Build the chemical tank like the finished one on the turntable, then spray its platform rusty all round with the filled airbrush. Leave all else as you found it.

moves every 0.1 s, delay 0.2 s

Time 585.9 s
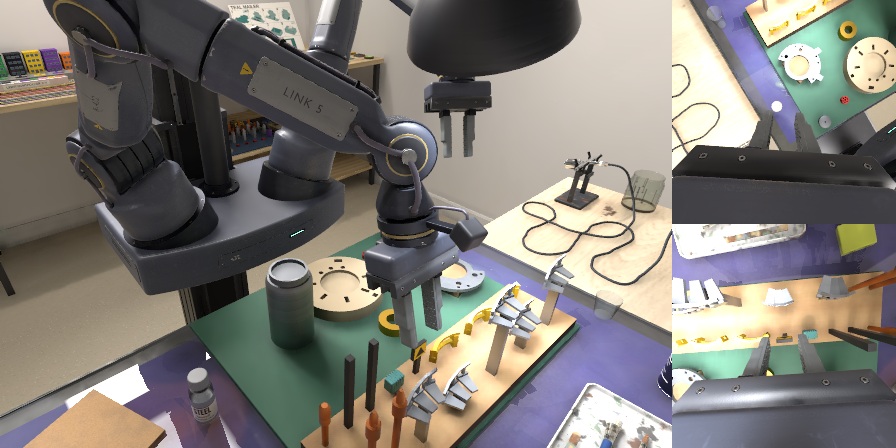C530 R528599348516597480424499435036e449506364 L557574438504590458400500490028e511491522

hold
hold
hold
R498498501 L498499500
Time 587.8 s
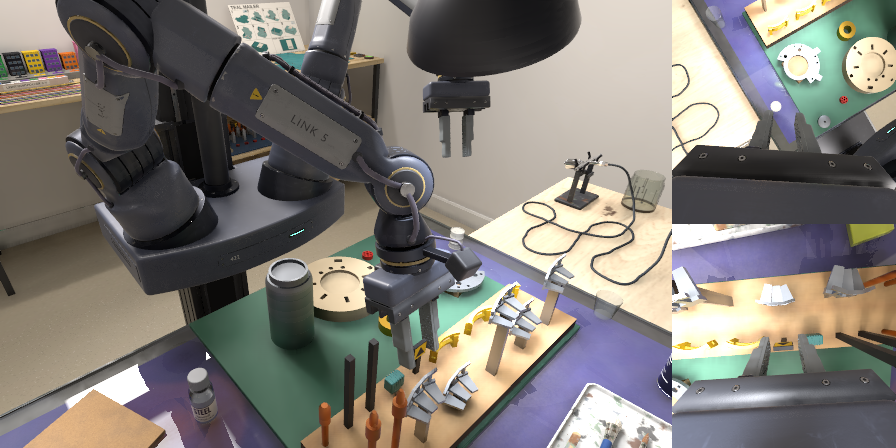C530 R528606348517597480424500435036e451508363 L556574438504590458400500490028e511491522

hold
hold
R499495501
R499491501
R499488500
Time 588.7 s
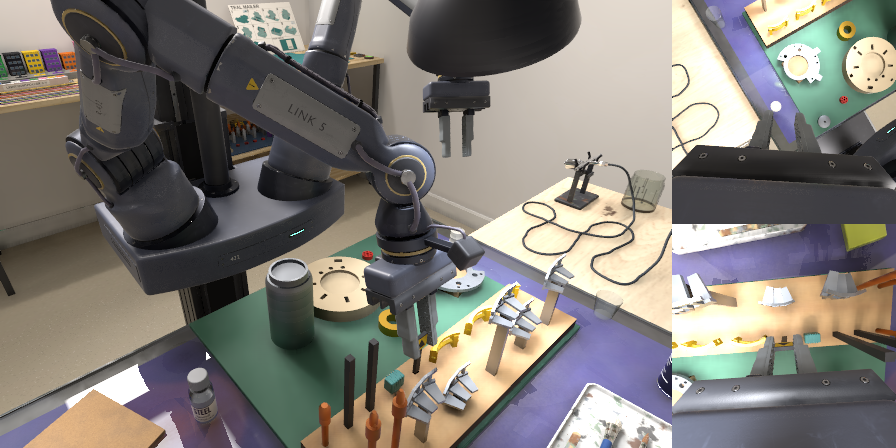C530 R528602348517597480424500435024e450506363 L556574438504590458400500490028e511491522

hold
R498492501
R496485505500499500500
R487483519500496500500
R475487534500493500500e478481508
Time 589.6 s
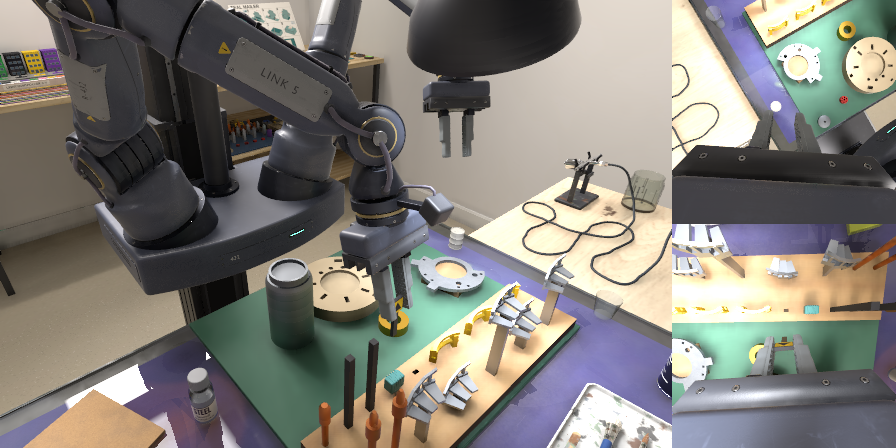C530 R517596363519597483431500427024e438496369 L556574438504590458400500490028e511491522

R460499555500489500500
R459499556501488500500
R461500553501489501500e482488515
R465502547501491501500e488492513
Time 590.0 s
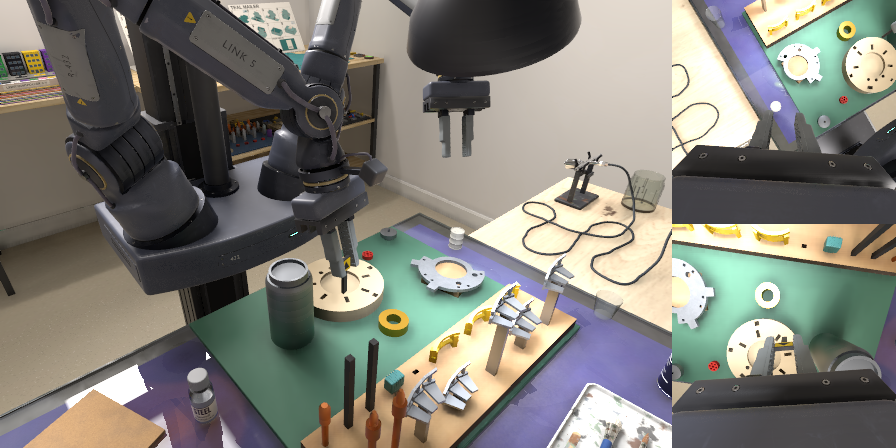C530 R500596385521597486444500417024e429488377 L556574438504590458400500490028e511491522

R476507532500494501500e499496508
R488511516
R497510505
R499507501
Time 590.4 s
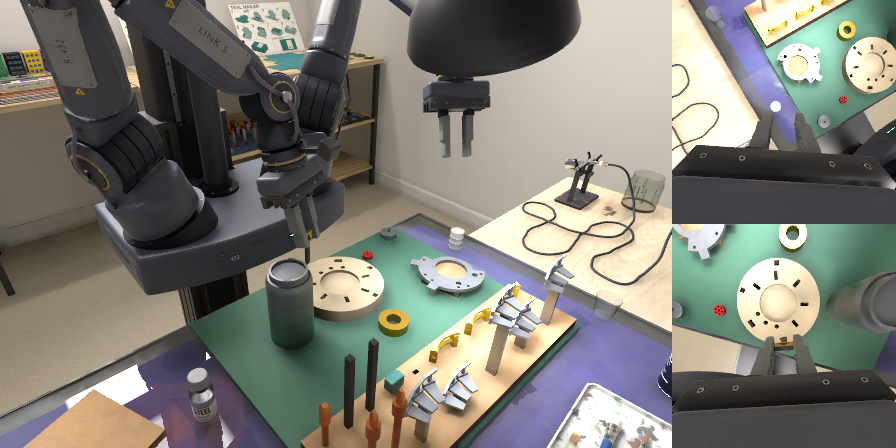C530 R488597401522597488454499411024e428486381 L556574438504590458400500490028e511491521

R499503500500499500500
hold
hold
hold
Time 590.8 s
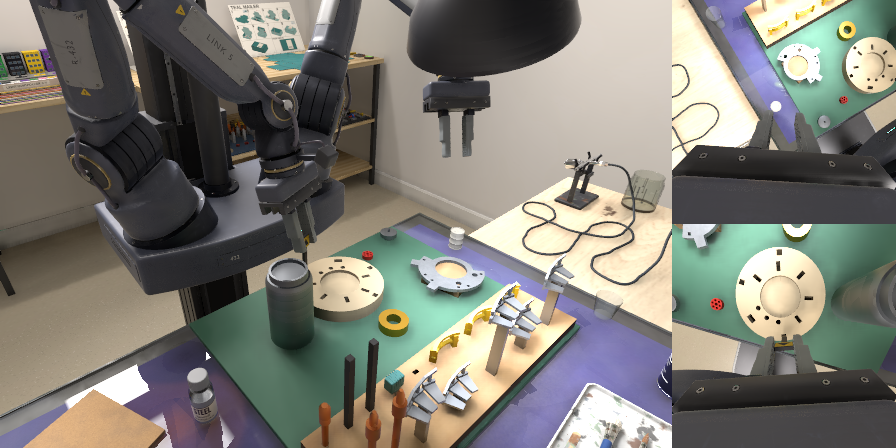C530 R488600402521597488455499411024e429486381 L556574438504590458400500490028e511491521

R500501500
R501503501500501499500
R501504501
R500505500
R499507500
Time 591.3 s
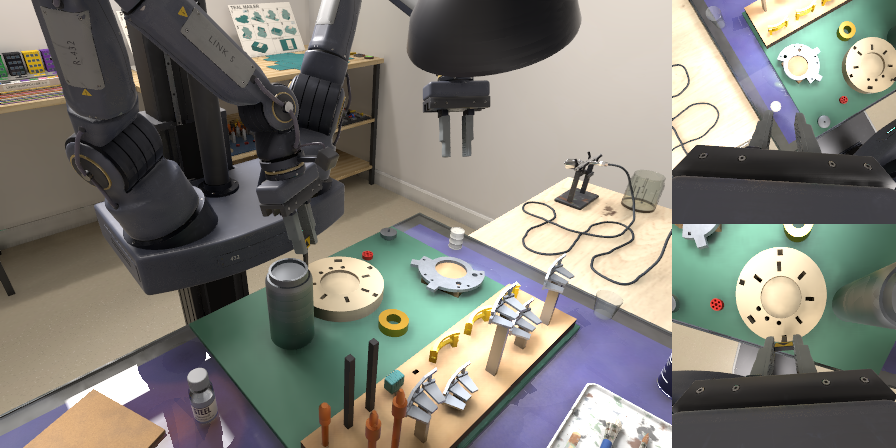C530 R489601402522597488454500411024e431486381 L556574438504590458400500490028e511491521

R499510500
R499511500
R499510500
R499506501
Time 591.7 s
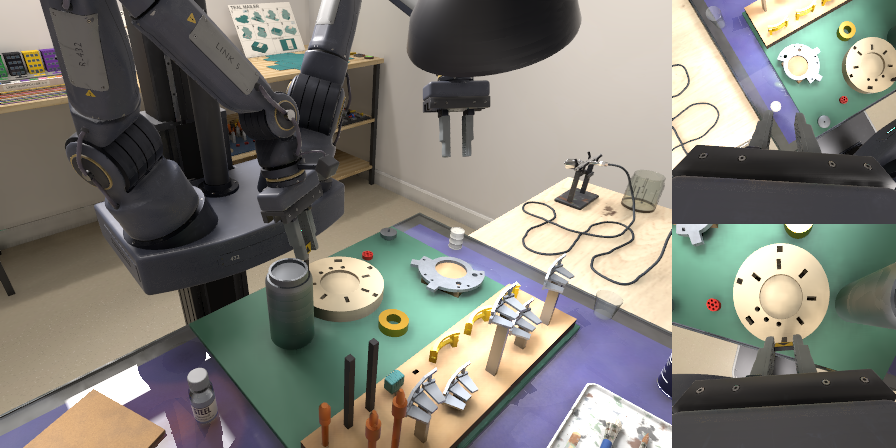C530 R489605402522597488454500411024e435488381 L556574438504590458400500490028e511491521

hold
hold
R498501500500500500508
hold
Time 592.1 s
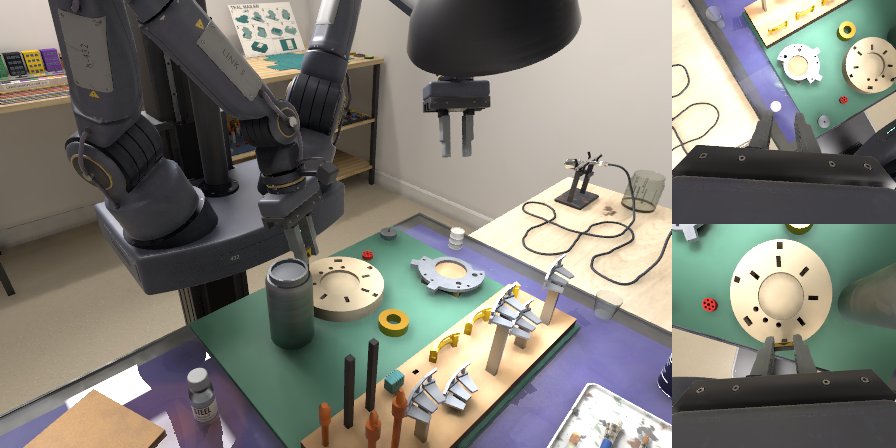C530 R489606402522597488454500411024e436488381 L556574438504590458400500490028e511491521

hold
hold
R499498500
R499490500
R500481500500499500500
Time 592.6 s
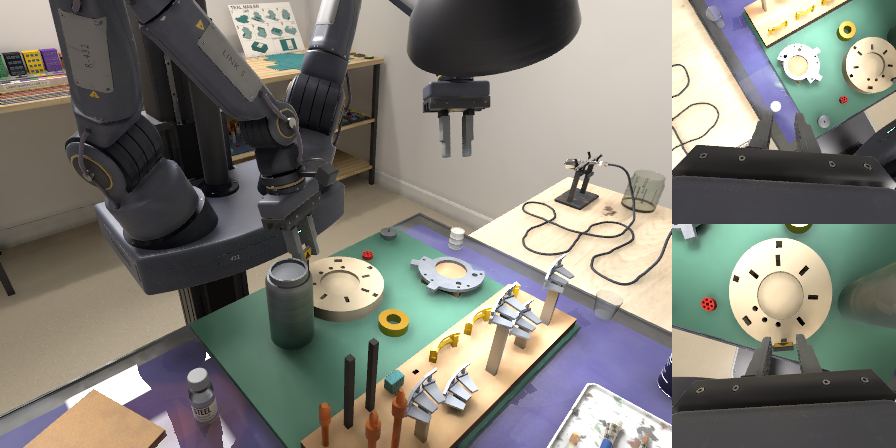C530 R489607402522597488454500411032e436488381 L556574438504590458400500490028e511491521

R502468496500497500500
R506462488501493501497
R514475471502483503500
R523495454502474505500
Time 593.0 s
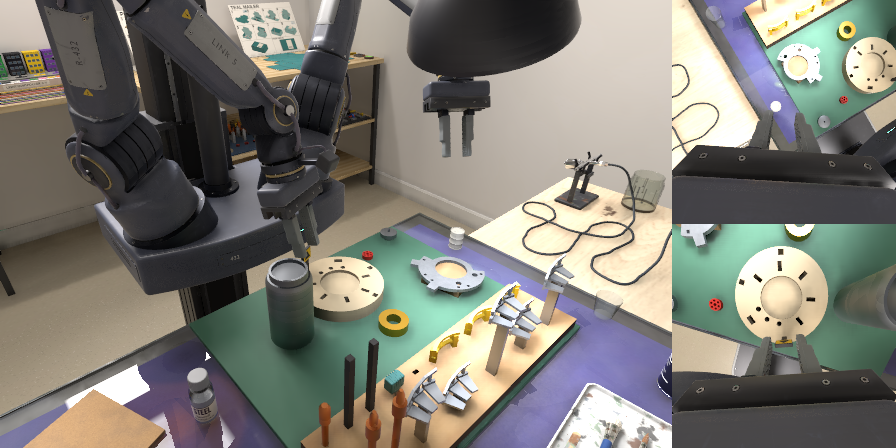C530 R489598401522597489456500410032e425486380 L556574438504590458400500490028e511491521

R528509443502468507500
R528511442501466507500
R528510440499465507500e518538456
R528508440498466506500
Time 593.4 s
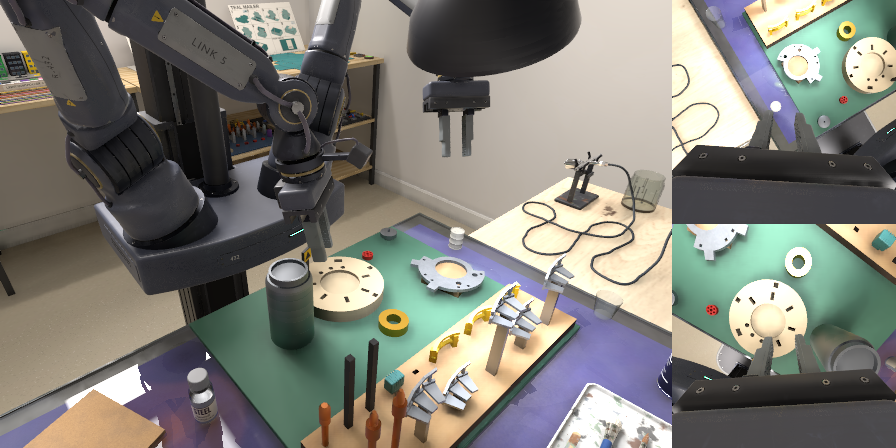C530 R499595383517599499491501400029e427495365 L556574438504590458400500490028e511491522

R528507440497466506500
R528508441497466506500
R526510446496469506500
R522513453496474505500
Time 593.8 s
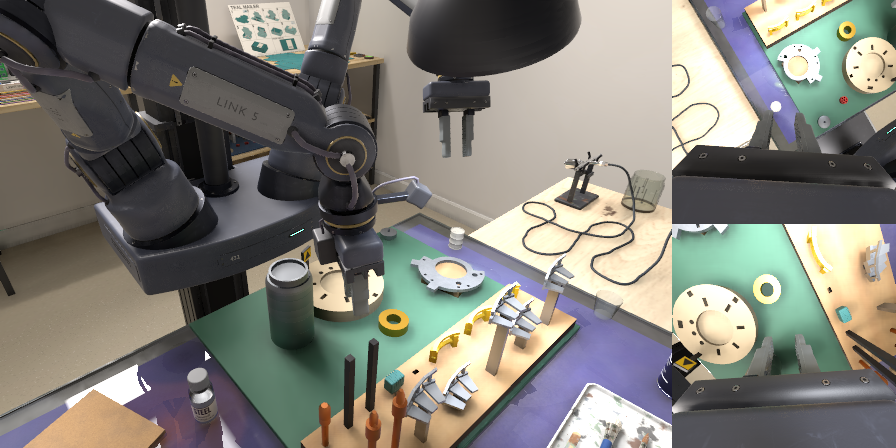C530 R511599358506600503538501407029e437511352 L556574438504590458400500490028e511491522

R514515471497483503500
R506516487498491501500
R501509498
R500503500
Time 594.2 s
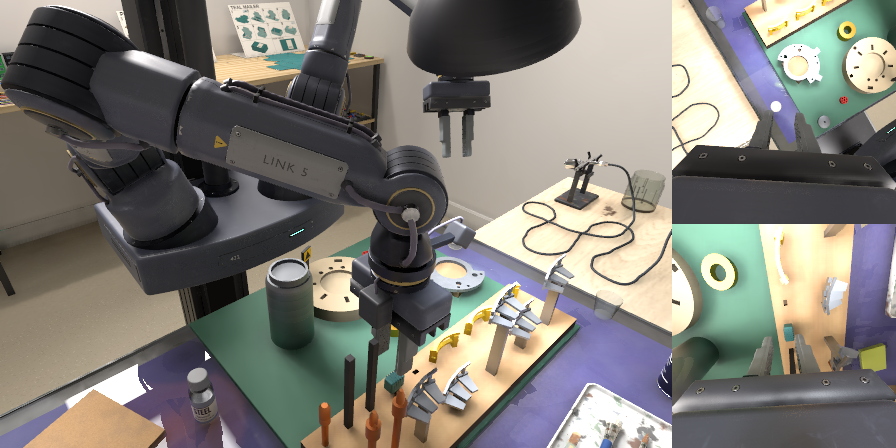C530 R519605342499600502564502423029e445522348 L556574438504590458400500490028e511491522

hold
hold
R500505501
R500510501499500499500
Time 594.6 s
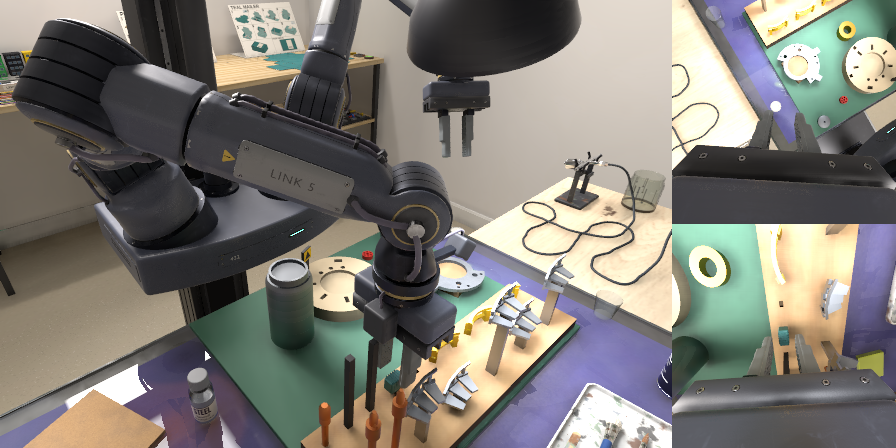C530 R519607342500600501565501424029e445522348 L556574438504590458400500490028e511491522

R499513501
R498511501
R499507501
hold
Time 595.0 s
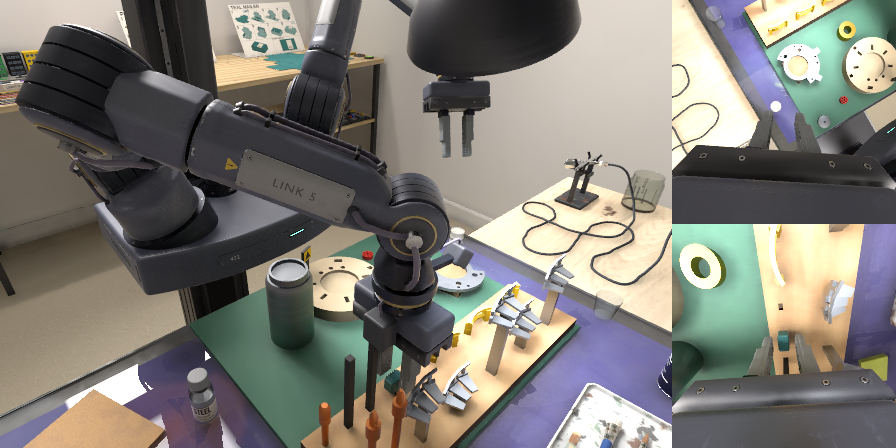C530 R519611342500600500565500424029e446523348 L556574438504590458400500490028e511491522

hold
R499499500500500500483
hold
hold
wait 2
